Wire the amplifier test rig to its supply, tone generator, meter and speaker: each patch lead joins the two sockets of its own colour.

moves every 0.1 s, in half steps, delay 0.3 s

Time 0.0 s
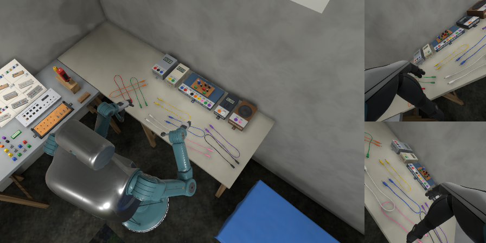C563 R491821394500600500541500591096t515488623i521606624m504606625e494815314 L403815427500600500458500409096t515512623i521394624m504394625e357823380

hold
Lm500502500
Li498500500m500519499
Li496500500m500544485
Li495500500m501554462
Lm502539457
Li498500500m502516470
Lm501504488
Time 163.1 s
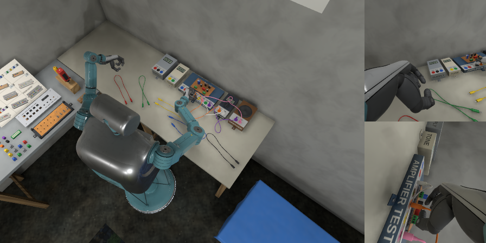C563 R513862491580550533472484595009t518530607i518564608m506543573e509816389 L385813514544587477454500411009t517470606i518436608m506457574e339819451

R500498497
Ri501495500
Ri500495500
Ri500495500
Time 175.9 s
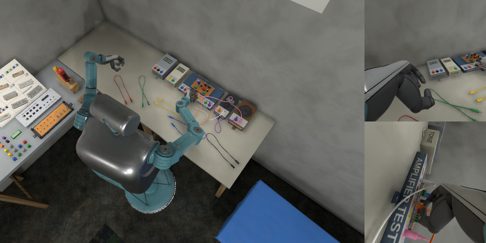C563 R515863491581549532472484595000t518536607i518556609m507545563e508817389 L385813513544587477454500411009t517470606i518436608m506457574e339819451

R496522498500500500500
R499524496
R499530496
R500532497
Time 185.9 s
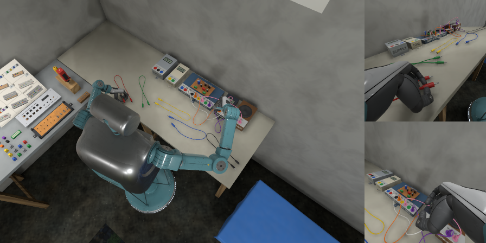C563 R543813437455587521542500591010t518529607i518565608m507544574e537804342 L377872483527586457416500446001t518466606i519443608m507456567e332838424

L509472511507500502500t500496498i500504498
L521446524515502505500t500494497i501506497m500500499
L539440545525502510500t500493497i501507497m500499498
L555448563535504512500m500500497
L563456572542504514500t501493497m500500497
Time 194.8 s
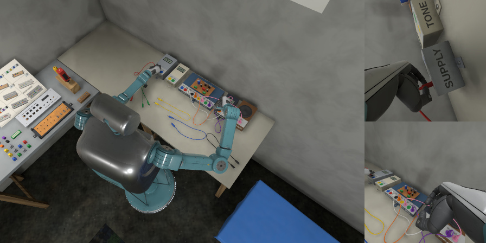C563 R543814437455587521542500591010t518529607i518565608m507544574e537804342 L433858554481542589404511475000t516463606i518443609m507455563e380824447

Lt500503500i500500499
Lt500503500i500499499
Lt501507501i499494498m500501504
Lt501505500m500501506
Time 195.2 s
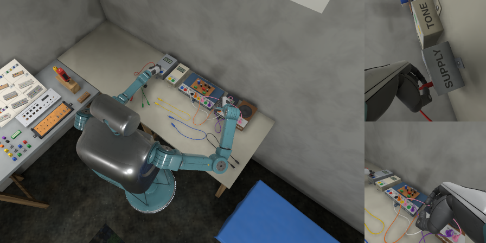C563 R543814437455587521542500591010t518529607i518565608m507544574e537804342 L433858553481543589404511475001t516464607i518440610m507455563e380824447

Lt501503500i499496498m500500506
Li500500499m500500506
L502496499t501500500i500501500m500501505
L502490496m500501504
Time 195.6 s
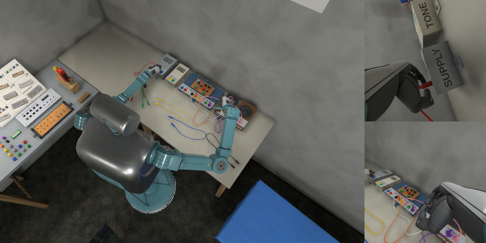C563 R543814437455587521542500591010t518529607i518565608m507544574e537804342 L432858554481543588404511474009t516470607i517435608m507456566e379824447

L502486485
L505484472i500501500
L507486462
L509490458
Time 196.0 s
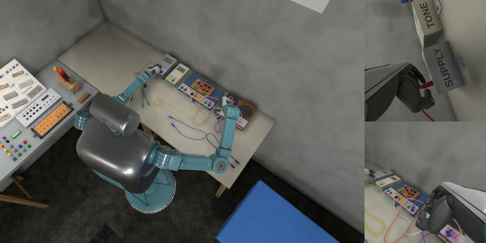C563 R543814437455587521542500591010t518529607i518565608m507544574e537804342 L432856553481543588404510475010t517470607i517435608m507457574e378825446

L508494467
L504496483
hold
L500500500
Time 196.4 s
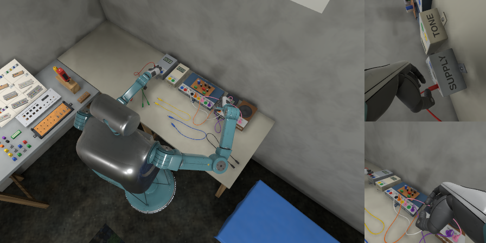C563 R543814437455587521542500591010t518529607i518565608m507544574e537804342 L434854545481543588404510475009t517470607i518436608m507457574e375831440

hold
hold
hold
L503500500
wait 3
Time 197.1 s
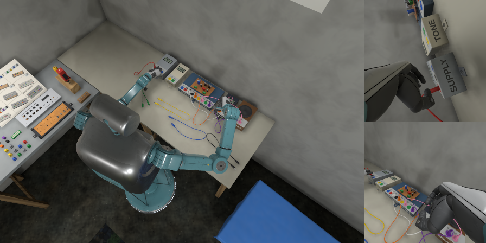C563 R543814437455587521542500591010t518529607i518565608m507544574e537804342 L434854544481543588404511475009t517470607i518436608m507457574e375832440

L500470500
L500440497499500498500
L494422484488498495500
L488428465475498490500e460488521
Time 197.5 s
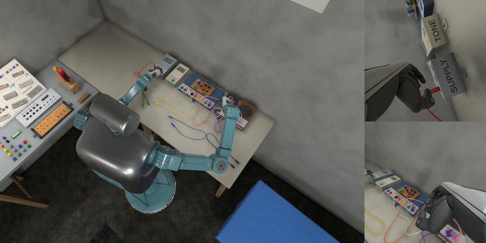C563 R543814437455587521542500591010t518529607i518565608m507544574e537804342 L435853544481543588404510475009t517470607i518436608m507457574e375832440

L481456442464496486500e455496513
L477490428456496483500e456506501
L474508425452496481500e466510495
L475508429449494481500
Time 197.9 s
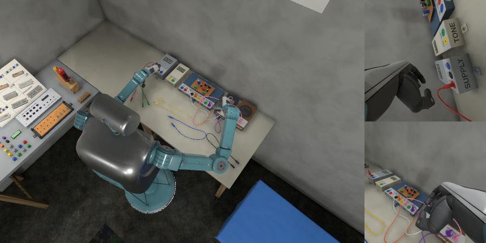C563 R543813437455587521542500591010t518529607i518565608m507544574e537804342 L433839539483553583405512472009t517470607i518436608m507457574e370830443

L476508433449494481500
L476506436449494481500
L476510439448494479500
L477514440448494479500
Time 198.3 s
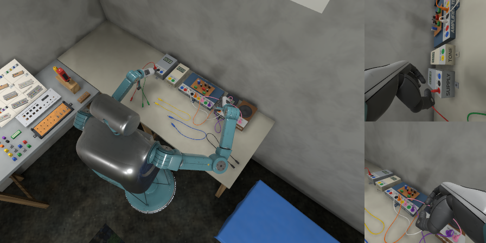C563 R543814437455587521542500591010t518529607i518565608m507544574e537804342 L428840520490583555408514464009t517470607i518436608m507457574e363832442

L477522443448494479500
L477528446448494479500
L479538449449494481500
L481548451449494481500
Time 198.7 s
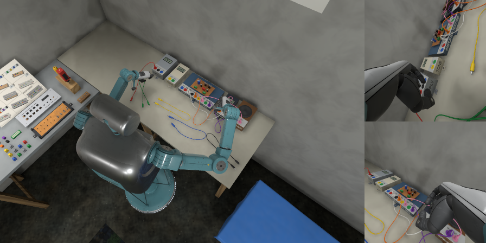C563 R543814437455587521542500591010t518529607i518565608m507544574e537804342 L423844506502598521411512455009t517470607i518436608m507457574e360834440

L485558455449496481500
L490568461452496481500
L494578468457496484500
L499580474464496486500e490510485
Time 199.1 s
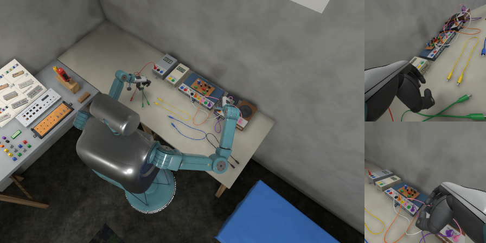C563 R543814437455587521542500591010t518529607i518565608m507544574e537804342 L420853495516598485415506448009t517470607i518436608m507457574e359837435

L503570479475496490500e489506488
L503558482485498495500
L504534489493500498500
L503512495
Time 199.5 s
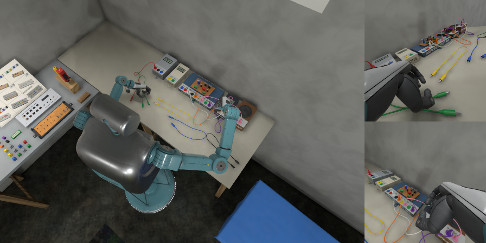C563 R543814437455587521542500591010t518529607i518565608m507544574e537804342 L419867488526589462416501446009t517470607i518436608m507457574e358839432

hold
hold
L504508489
L508516479
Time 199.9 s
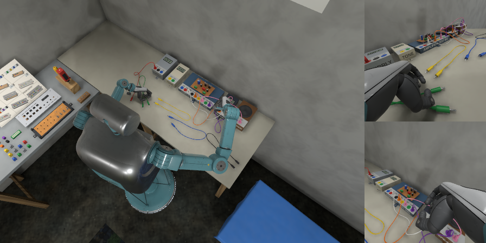C563 R543814437455587521542500591010t518529607i518565608m507544574e537804342 L420873486527586458416500445009t517470607i518436608m507457574e358840430

L510520478
L505520485e491506489
L502518493e485502498
L500514497500498500500e487500501
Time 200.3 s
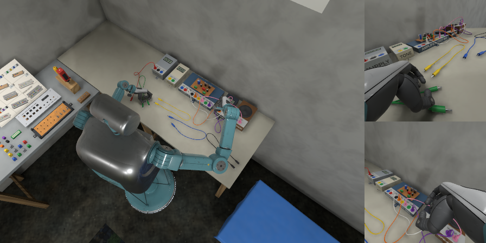C563 R543814437455587521542500591010t518529607i518565608m507544574e537804342 L421875483527587458416500445009t517470607i518436608m507457574e358841427

L505512503502492499500e496502495
L512512505500486500500
L515512505500482500500
L514510507500482500500t499500500e499506487
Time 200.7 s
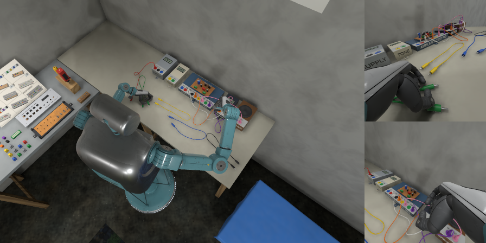C563 R543813437455587521542500591010t518529607i518565608m507544574e537804342 L422878482529587459418500443009t518470607i518436608m507457574e356842427

L508508503e495504494
L504508502
hold
L500506500
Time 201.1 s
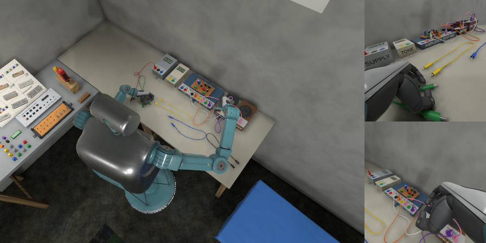C563 R543814437455587521542500591010t518529607i518565608m507544574e537804342 L425880483532587462424500435009t518470607i518436608m507457574e356843425

hold
hold
Lt499495500i500504500
hold
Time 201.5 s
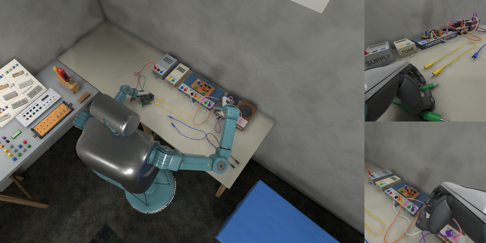C563 R543813437455587521542500591010t518529607i518565608m507544574e537804342 L425880484533587462424500435009t518470606i518436607m507457574e356843425

Li500504500
Li500504500
Li500504501
Lt499498500i500504500
Lt499501499i500500499
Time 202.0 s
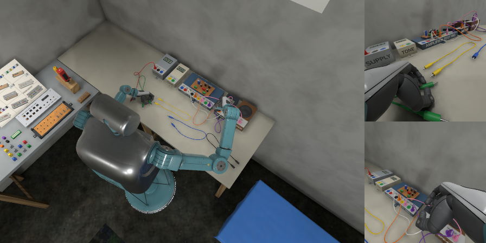C563 R543814437455587521542500591010t518529607i518565608m507544574e537804342 L425880484533587462424500435003t518466606i518440607m507457574e356843425

Lt500499498i500501498m500500497
L500504497
L499498498t500498500i500503500m500500497
L499492498m500500497
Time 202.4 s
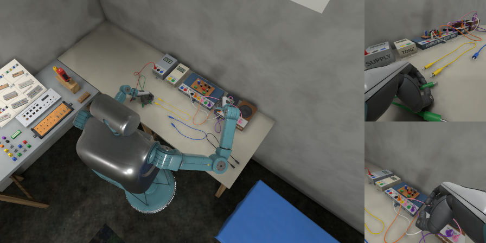C563 R543814437455587521542500591010t518529607i518565608m507544574e537804342 L425880484533587463424500435002t518466606i518442607m507457574e356843425

L500488500i500502500m500500497
L500484500m500500497
L501478502
L500472500
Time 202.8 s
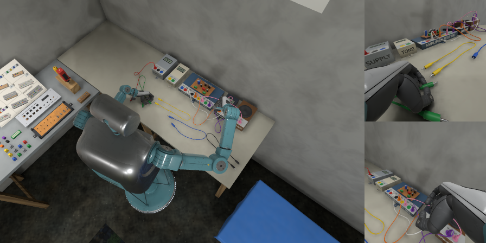C563 R543814437455587521542500591010t518529607i518565608m507544574e537804342 L425880483533587462424500435001t518466606i518443607m507457569e356843425

L500466500
L500472500
L500486500
L500496500
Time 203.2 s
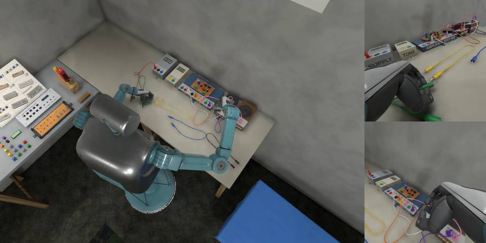C563 R543814437455587521542500591010t518529607i518565608m507544574e537804342 L425876483533587462424500435001t518466606i518443607m507457567e355842425

hold
hold
L500468503504498499500t500496499i501504499m500500501
L499432508511496498500t500493497i501506497m500499499
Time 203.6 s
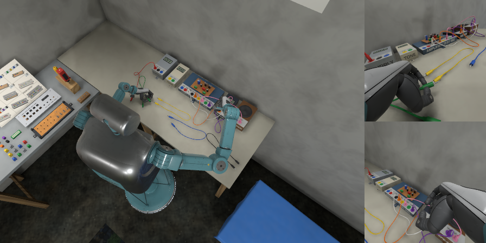C563 R543814437455587521542500591010t518529607i518565608m507544574e537804342 L425872483533587462424500435001t518466606i518443607m507457567e355842426

L499404520523494499500i501506497m500499498
L500390527530492498500t501493497i501507497m500500497
L499382533536492495500m500500497
L498384534539492496500m500499498e504488520
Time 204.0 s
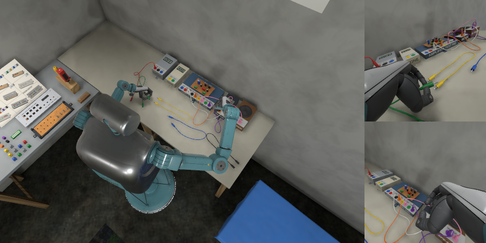C563 R543814437455587521542500591010t518529607i518565608m507544574e537804342 L425863485534588468426504433000t518465606i519443607m507456567e354842427

L498388534543490494500t501492496i502507496
L501390534546488495500t501490495i502508495m500499499
L501394534546488495500t501489494i502510494
L499396533547490496500t501487493i501511493
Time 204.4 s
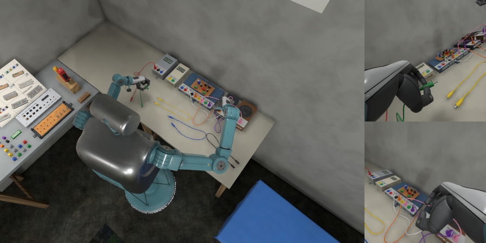C563 R543813437455587521542500591010t518529607i518565608m507544574e537804342 L425838493538592495430525433000t518465606i519444608m507455564e354839431

L499398533547490496500t501486492i501513492
L499400533549488495500t501490495i501509494
L499402533549488495500t501493497i500506496m500500499e517490517
L499402533549488495500
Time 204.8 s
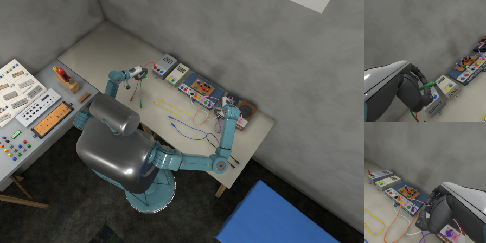C563 R543814437455587521542500591010t518529607i518565608m507544574e537804342 L425816501540587529437549440001t518465606i520444608m507455563e355836436

L501400534549488495500
L501400534549488495500
L501400534547490493500
L502398536546490495500t501492496i501507496m500500501
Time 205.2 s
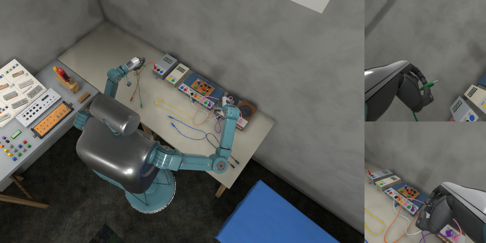C563 R543814437455587521542500591010t518529607i518565608m507544574e537804342 L425791510539567563444572458001t519465606i520444608m507455562e359833441

L502396538544490496500
L500394540541490496500t500493497i500506497
L500396540536490495500t500492496i500507496
L500402537531492496500t501491495i501508495
